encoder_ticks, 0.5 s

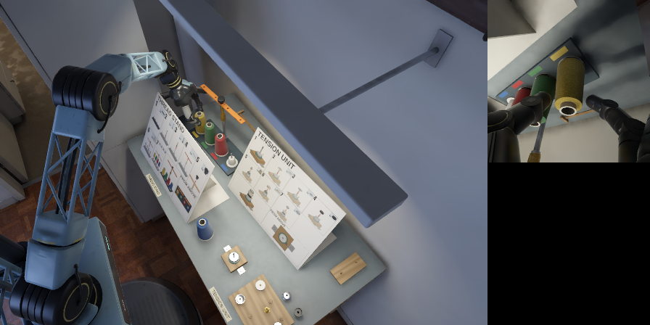R joints -48 49 5 78 -32 57 10, 643 566 935, 31 -22 -92, 49 87 -4, 52, tips 0 -39 176, 30 124 157, 0 37 178, -30 124 157. Torso joints 492. Base. Camera 419 -375 1982, 23 51 -83, 90 -44 -2
1497,2603,2110,2933,1679,2697,2161,52,0,-39,176,30,124,157,0,37,178,-30,124,157,492,0,0,2048

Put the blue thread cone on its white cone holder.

1517,2547,2131,2906,1757,2763,2185,53,0,-39,176,30,124,157,0,37,178,-30,124,158,492,0,0,2048
